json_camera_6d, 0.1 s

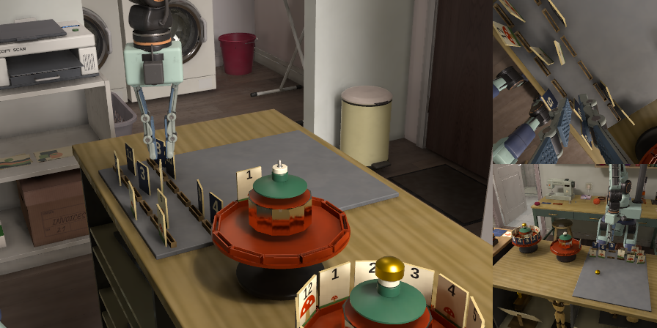R -152 -32 1186, 2 92 40, 100 -6 8, 16. Base. Camera 582, -3 -91 -40
{"arm": {"position": [-0.152, -0.032, 1.186], "rotation": [-0.095, -0.395, 0.914, 0.995, -0.060, 0.077], "gripper": 0.016}, "base": [0.000, 0.000, 0.000]}

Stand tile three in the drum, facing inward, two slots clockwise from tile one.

{"arm": {"position": [-0.169, -0.031, 1.215], "rotation": [-0.258, -0.379, 0.889, 0.966, -0.125, 0.226], "gripper": 0.016}, "base": [0.000, 0.000, 0.000]}
